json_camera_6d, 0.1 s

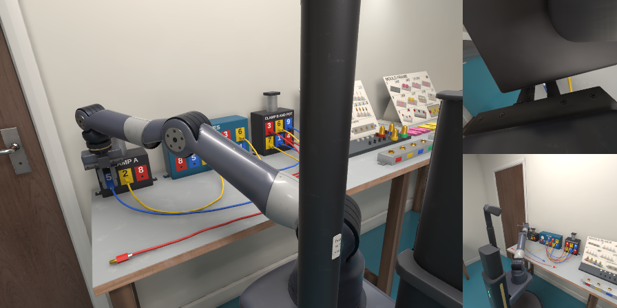R -398 95 854, 2 90 44, 88 -22 41, 22. Base. Camera 398, -7 -94 -33
{"arm": {"position": [-0.398, 0.095, 0.854], "rotation": [-0.470, -0.374, 0.800, 0.883, -0.225, 0.413], "gripper": 0.022}, "base": [0.000, 0.000, 0.000]}

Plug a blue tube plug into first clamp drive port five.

{"arm": {"position": [-0.399, 0.095, 0.855], "rotation": [-0.469, -0.415, 0.780, 0.883, -0.216, 0.416], "gripper": 0.022}, "base": [0.000, 0.000, 0.000]}
